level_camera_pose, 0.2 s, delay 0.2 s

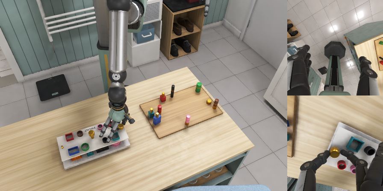R -107 1034 726, 0 100 0, -64 0 -77, 26, tips 0 -23 146, 23 105 127, 0 22 148, -23 104 128. L 369 807 1425, 0 100 0, -10 0 -100, 126, tips 0 76 145, 23 -74 147, 0 -74 147, -23 -74 147. Base. Camera 1122, 0 75 66, 100 0 0
R473758432500600500436500423026t500500500i500500500m500500500r500500500 L592702606500600500490500400126t500500500i500500500m500500500r500500500 B500500500

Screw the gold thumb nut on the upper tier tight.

R473758432500600500436500423005t500513497m500493499
